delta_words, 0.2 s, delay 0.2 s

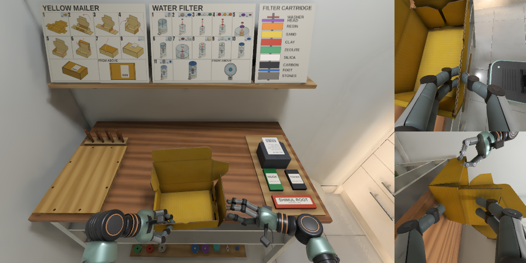R 121 623 282, -93 18 32, -16 -98 6, 58, tips 0 -38 145, 12 37 147, -12 37 147. L -99 645 242, 54 78 30, 12 28 -95, 0, tips 0 9 144, 12 -5 146, -12 -4 146. Base. Head 0 41. Camera 1563, 0 66 75, 100 0 0

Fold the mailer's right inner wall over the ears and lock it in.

R left 17 up 3 away 3 tipaway 2 ccw 5 tipleft 5 open 1t500499500i500501500m500500499 L right 0 tipaway 0t500476485i500522487m500519489 B500500500
